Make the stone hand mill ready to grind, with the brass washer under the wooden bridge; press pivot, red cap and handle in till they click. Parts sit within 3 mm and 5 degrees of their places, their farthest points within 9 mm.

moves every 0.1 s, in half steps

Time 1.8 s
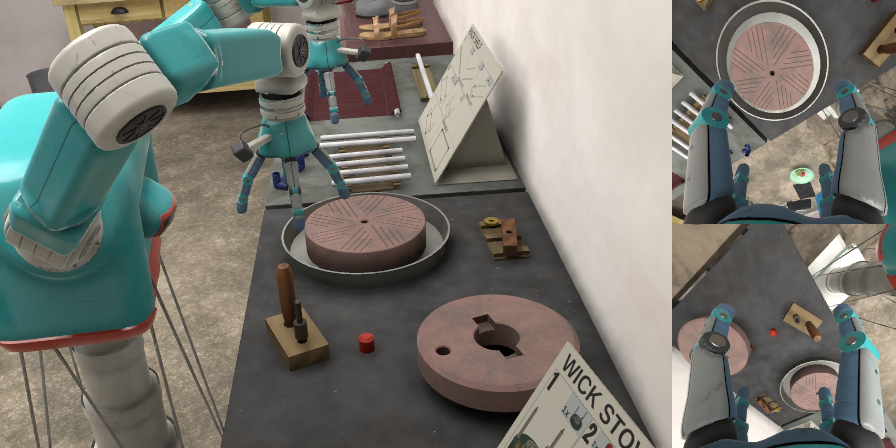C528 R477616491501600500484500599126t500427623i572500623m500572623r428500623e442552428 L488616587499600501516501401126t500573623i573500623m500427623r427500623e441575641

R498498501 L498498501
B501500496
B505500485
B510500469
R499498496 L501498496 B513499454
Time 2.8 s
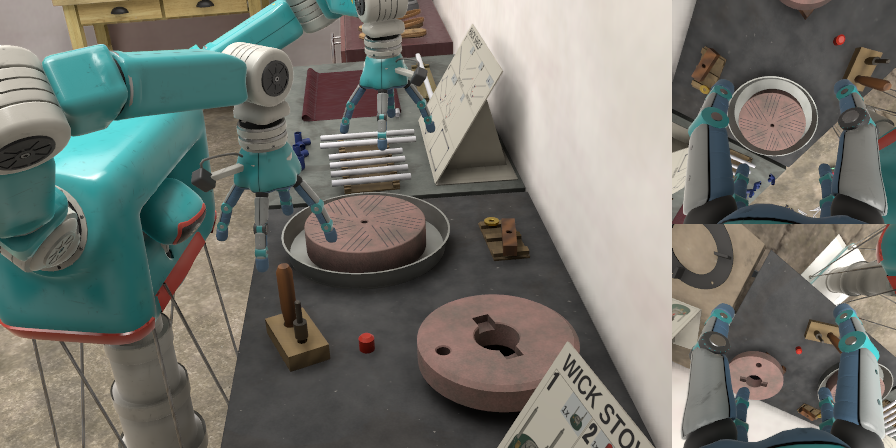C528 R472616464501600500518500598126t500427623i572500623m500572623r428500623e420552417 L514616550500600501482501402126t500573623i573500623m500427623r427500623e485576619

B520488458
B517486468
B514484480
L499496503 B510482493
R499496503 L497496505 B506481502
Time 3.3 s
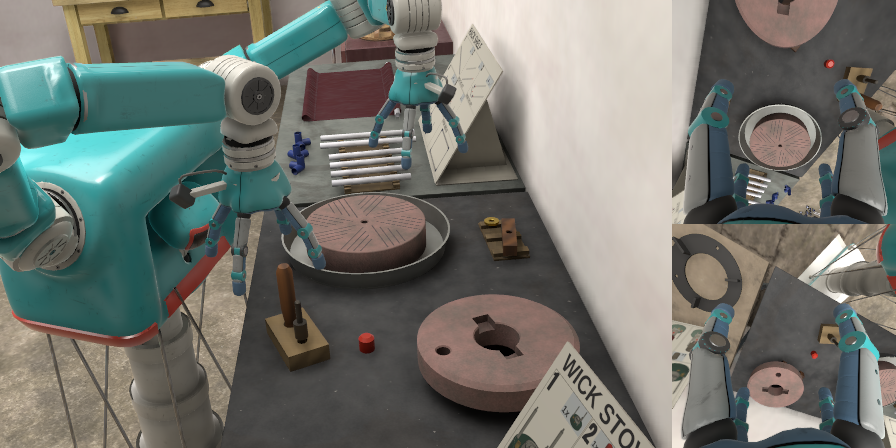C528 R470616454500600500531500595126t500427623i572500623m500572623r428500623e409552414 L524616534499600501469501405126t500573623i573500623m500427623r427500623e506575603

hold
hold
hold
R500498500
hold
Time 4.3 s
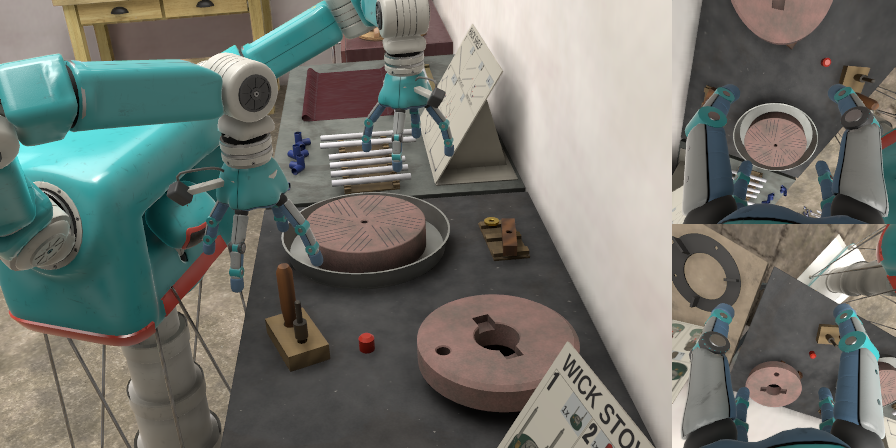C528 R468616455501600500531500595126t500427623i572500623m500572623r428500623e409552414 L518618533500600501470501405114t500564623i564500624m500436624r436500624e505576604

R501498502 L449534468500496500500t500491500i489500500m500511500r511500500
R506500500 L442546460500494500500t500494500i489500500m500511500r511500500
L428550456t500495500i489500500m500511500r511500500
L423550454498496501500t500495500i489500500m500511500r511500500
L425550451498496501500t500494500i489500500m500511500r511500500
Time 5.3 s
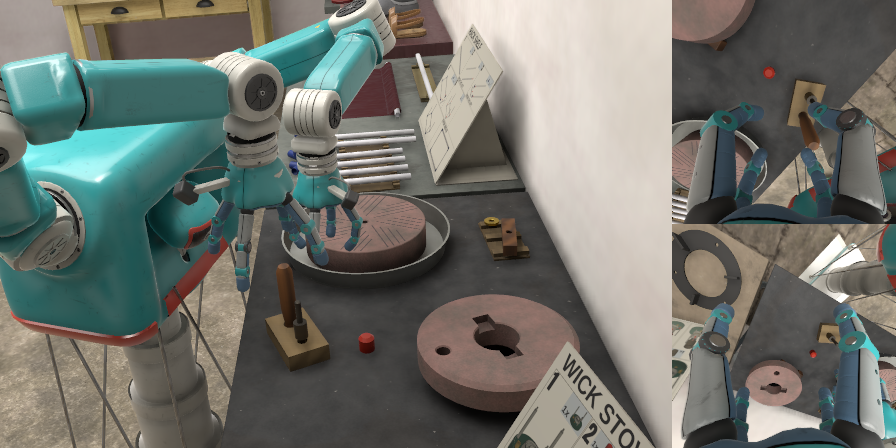C528 R470616455501600500530500595126t500427623i572500623m500572623r428500623e411552414 L482647509500600500479500402065t500541624i537500624m500463624r463500624e506581579

L435558456500496500500t500492498i485500496m500515496r515500496
L446552465t500497500i498500500m500502500r502500500
L461544477498496501500t500493499i491500498m500509498r509500498
L479532488498496501500t500498500i505500501m500495501r495500501
L490520495t500499500
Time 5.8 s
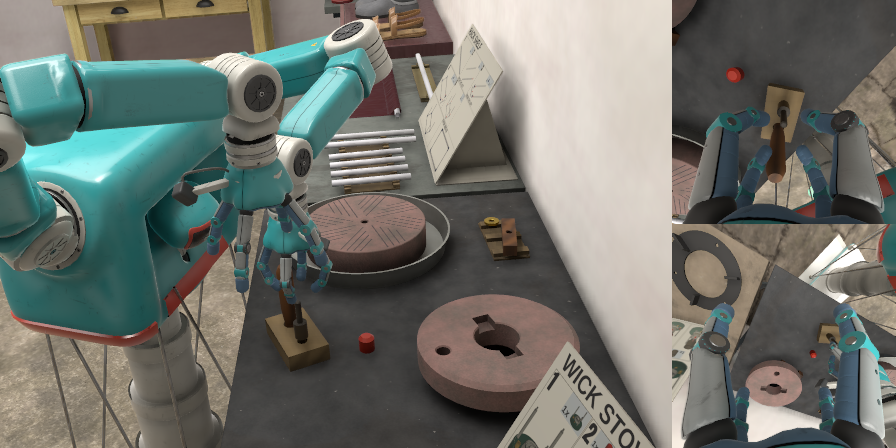C528 R470616455501600500530500595126t500427623i572500623m500572623r428500623e410552414 L472659502500600500482500402050t500533623i530500622m500470622r470500622e503588565

L497510497i505500501r495500501
hold
hold
hold
hold
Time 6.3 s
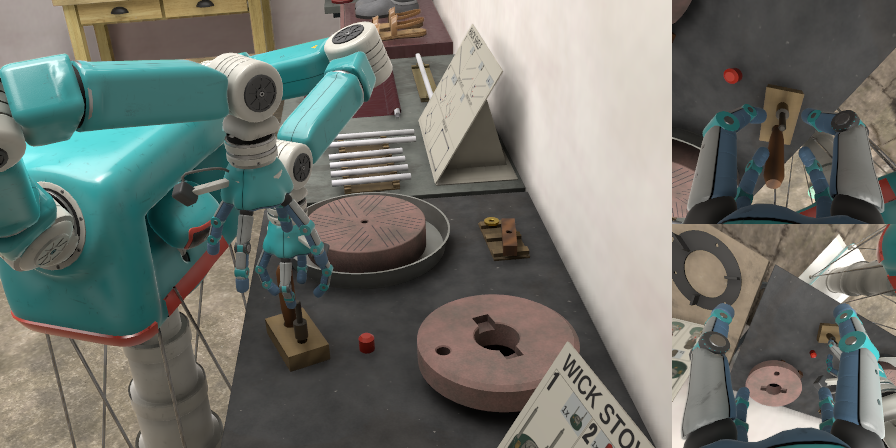C528 R470616455501600500530500595126t500427623i572500623m500572623r428500623e410552414 L472661502500600500482500402055t500534623i534500623m500466623r466500623e503588565

hold
hold
hold
L498496501
L496494501
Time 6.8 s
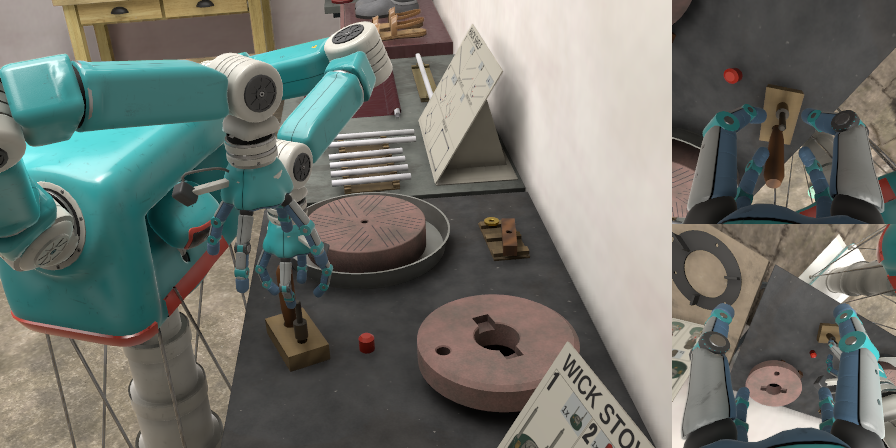C528 R470616455501600500530500595126t500427623i572500623m500572623r428500623e410552414 L472660502500600500482500402055t500534623i534500623m500466623r466500623e503588565

hold
hold
hold
L498510507499498498500t500496500i495500500m500505500r505500500
L497524509
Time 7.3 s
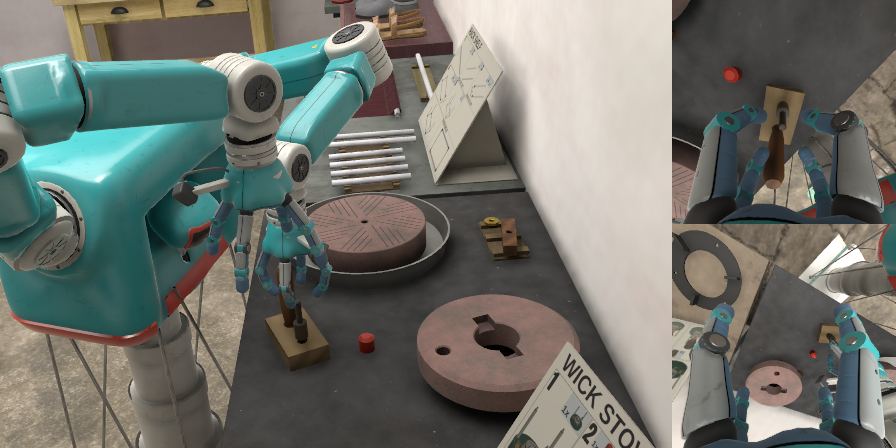C528 R470616455501600500530500595126t500427623i572500623m500572623r428500623e410552414 L472662503500600500483500401051t500532623i532500623m500468623r468500623e503588565

L498542507t500496500i495500500r505500500
L499554503t500496500i495500500m500505500r505500500
L498554501t500496500i495500500m500504500r505500500
L498548501t500496500i495500500m500504500r505500500
L498534501t500496500i495500500m500504500r505500500
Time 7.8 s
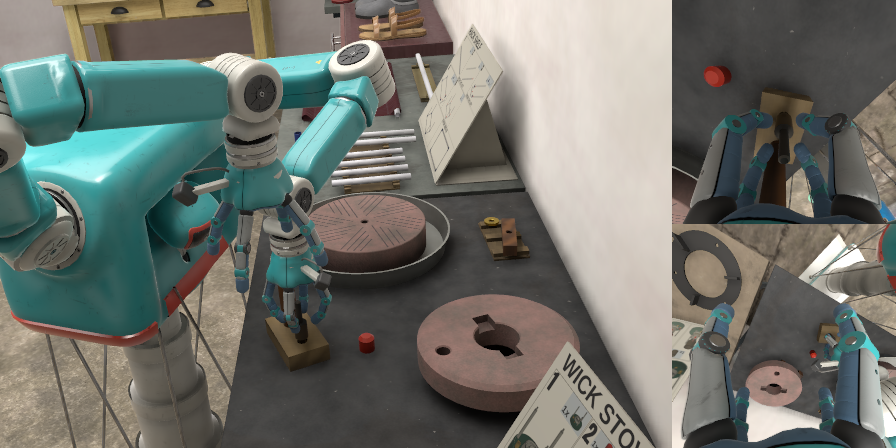C528 R470616455501600500530500595126t500427623i572500623m500572623r428500623e410552414 L471675503500600500483500401039t500526623i525500623m500474623r475500623e504596563

L498520501t500496500i495500500m500504500r505500500
Lt500496500i495500500m500504500r505500500
Lt500496500i495500500m500505500r505500500
L498498501t500496500i495500500m500505500r505500500
Lt500496500i495500500m500505500r505500500
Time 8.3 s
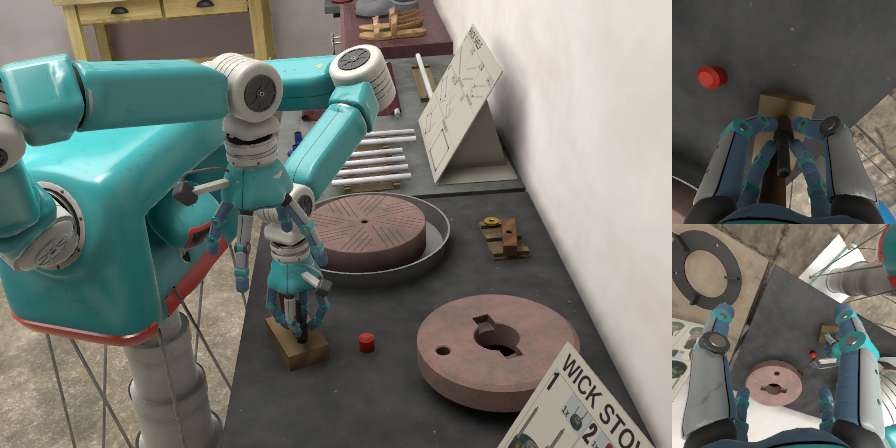C528 R470616455501600500530500595126t500427623i572500623m500572623r428500623e410552414 L471677503501600500483500401026t500520623i518500623m500480623r482500623e504598563

Lt500496500i495500500m500505500r505500500
Lt500496500i495500500m500505500r505500500
Lt500496500i500500499m500505500r501500499
L498494501t500501500i500500499m500505500r500500499
L498484501t500491495i484500492m500513493r515500492
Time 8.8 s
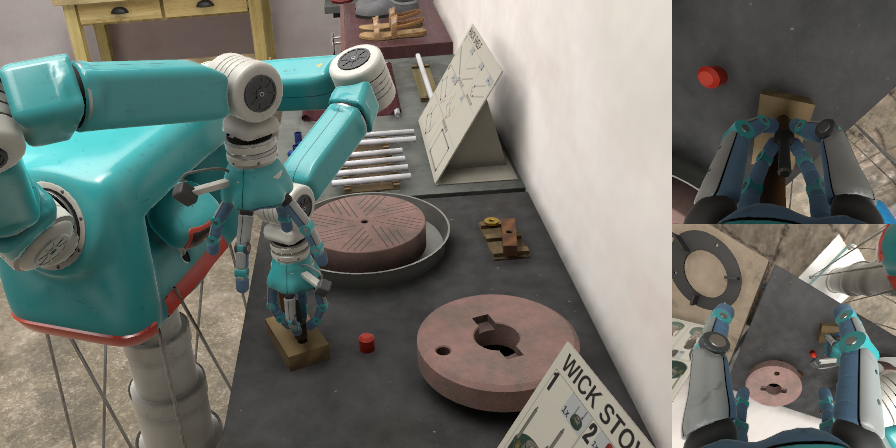C528 R470616455501600500530500595126t500427623i572500623m500572623r428500623e410552414 L471677503500600500483500401019t500517624i517500623m500485624r484500623e504598563

L500466500t500480488i469500480m500527481r530500480
L500446500t500471479i460500467m500536467r539500467
L499426503i461500467m500536468r539500467
L503406508
L507398521
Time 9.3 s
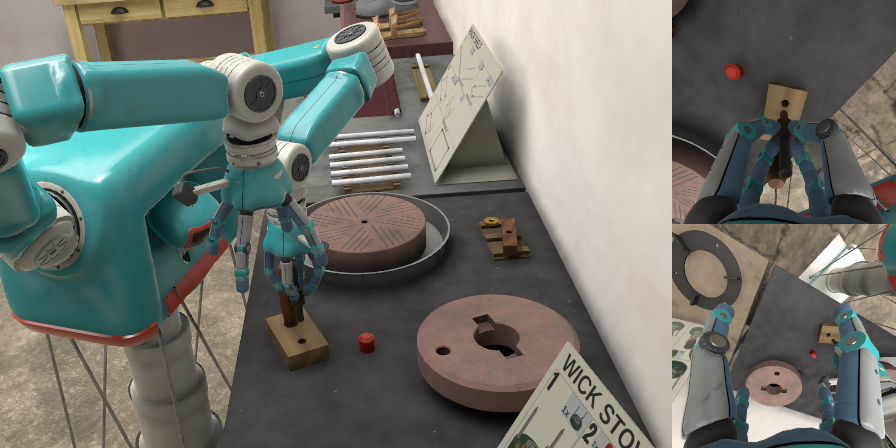C528 R470616455501600500530500595126t500427623i572500623m500572623r428500623e410552414 L472659504501600500483500401015t500515622i514500622m500487622r486500622e504589566

L513406544e502442556
L520422567
L528442583
L531462593
L534480601
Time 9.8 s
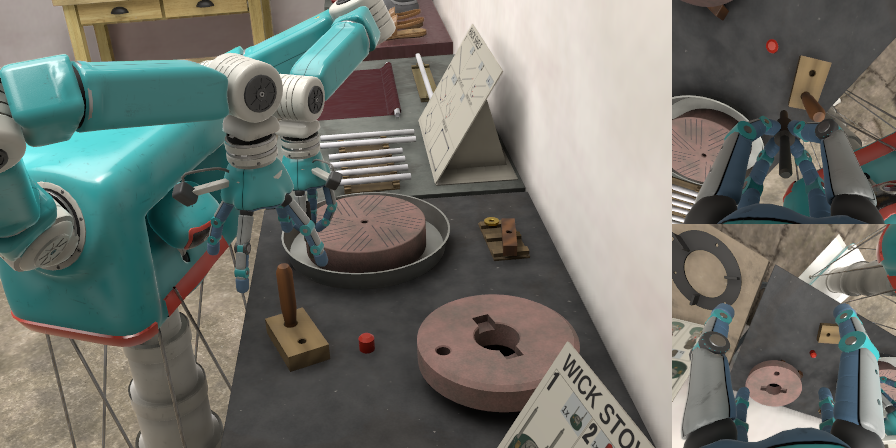C528 R470616455501600500530500595126t500427623i572500623m500572623r428500623e410552414 L479643525501600500483500402015t500515622i514500622m500487622r486500622e506578589

L534490602
L532494603
L533496605e481502618
L533498605
L534498602
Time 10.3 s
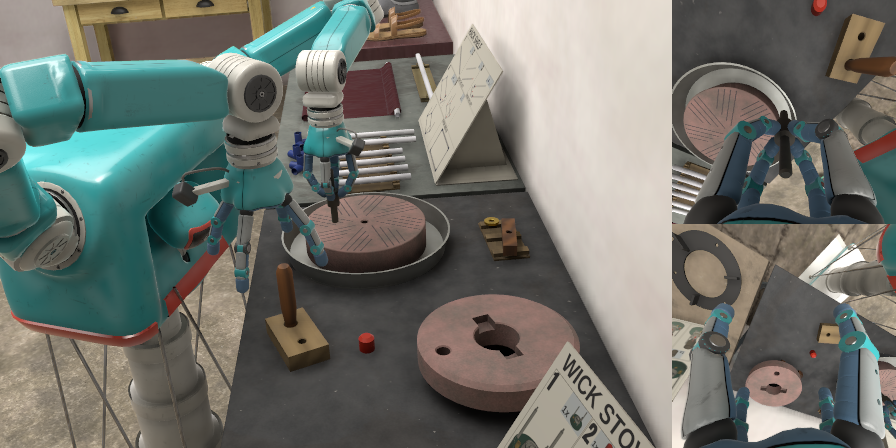C528 R470616455501600500530500595126t500427623i572500623m500572623r428500623e410552414 L488643553500600499483499402015t500515622i514500622m500487622r486500622e503580621

L534498602
L534502602
L532510603502500499500
L531522599
L530540591
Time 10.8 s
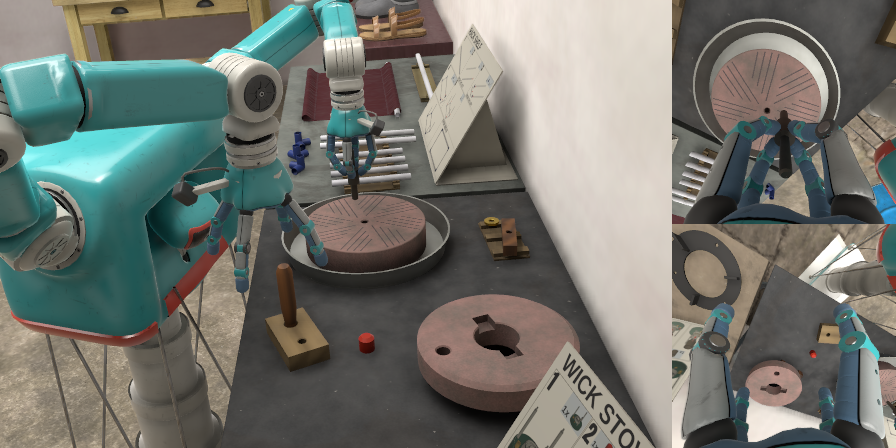C528 R470616455501600500530500595126t500427623i572500623m500572623r428500623e410552414 L498647580500600499483499402015t500515622i514500622m500487622r486500622e487585650

L525556574
L516562547
L506556525e491512511
L502538512501500497500
L499520504i462501468m500536468r538501468
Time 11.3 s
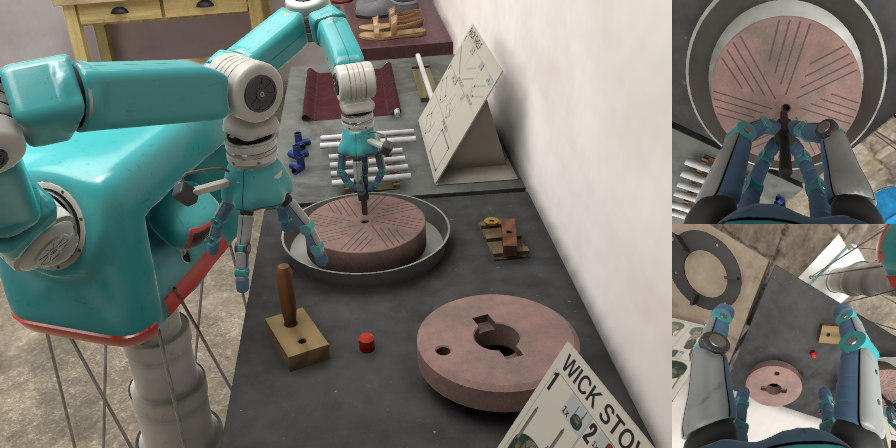C528 R470616455501600500530500595126t500427623i572500623m500572623r428500623e410552414 L501661590500600500483500402015t500515622i514500622m500487622r486500622e480590657

R498496501
L499498498
L499496498
hold
Li462501468r538501468
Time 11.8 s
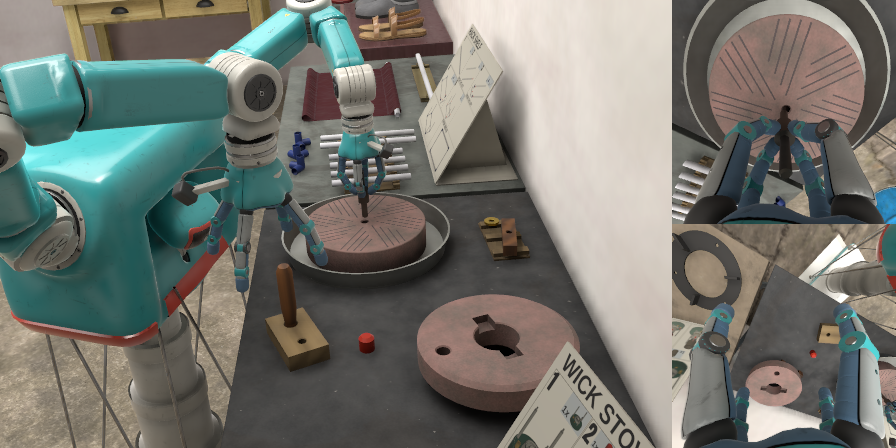C528 R470616455501600500530500595126t500427623i572500623m500572623r428500623e410552414 L501662590501600500483500402015t500515622i514500622m500487622r486500622e481590657

Li462501468r538501468
Li462501468r538501468
Li462501468r538501468
Li462502468r538502468
Li462502468r538502468
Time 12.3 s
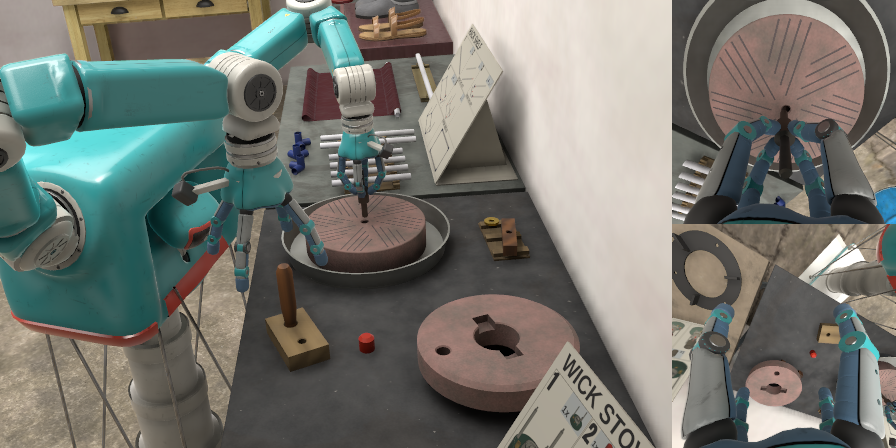C528 R470616455501600500530500595126t500427623i572500623m500572623r428500623e410552414 L501662590501600500483500402015t500515622i514500622m500487622r486500622e481590657

L497498499i462502468r538502468
L497504497499500503500i462502468r538502468
L499510496i462502468r538502468
L499512498499500503500i462502468r538502468
L497514499i462502468r538502468
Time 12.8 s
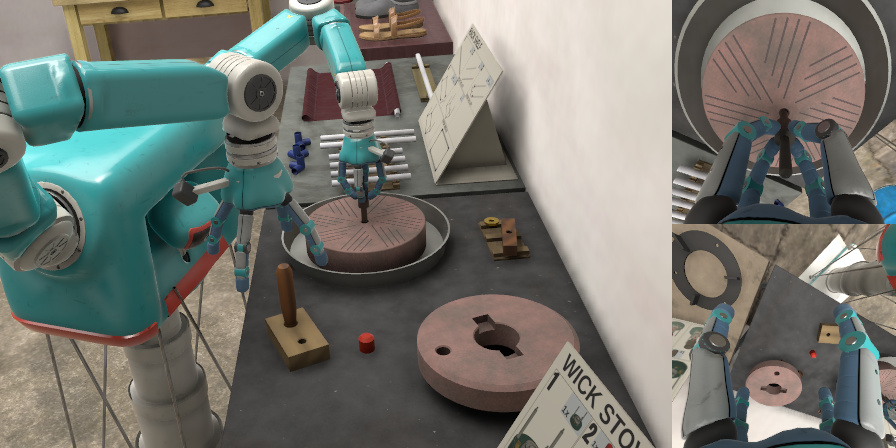C528 R470616455501600500530500595126t500427623i572500623m500572623r428500623e410552414 L501664589499600499483499402015t500515622i514500622m500487622r486500622e482591657

L498522501i462502468m500536467r538502468
L498528501i462502468r538502468
L498528501i462502468r538502468
L498528501i462502469r538502469
L499524503i462502469r538502469
